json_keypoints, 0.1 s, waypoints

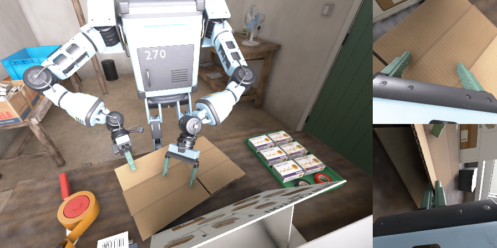R 460 -208 47, 78 27 -57, 54 18 82, 3. L 533 -44 29, 47 -36 -80, -61 -80 -1, 101. Base. Camera 944 -89 586, -79 16 -59, 21 98 -2
{"right": {"points": [366.1, -239.5, 115.0, 453.4, -209.8, 37.4, 466.0, -205.6, 56.6]}, "left": {"points": [476.4, -1.5, 125.8, 496.6, -92.5, 28.9, 570.1, 3.9, 29.5]}, "base": [0.0, 0.0, 0.000]}

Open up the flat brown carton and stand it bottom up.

{"right": {"points": [370.0, -236.9, 110.6, 457.7, -207.1, 33.5, 468.7, -203.5, 50.2]}, "left": {"points": [475.8, -1.2, 118.8, 493.3, -91.8, 21.1, 567.7, 3.7, 20.8]}, "base": [0.2, 0.1, 0.000]}
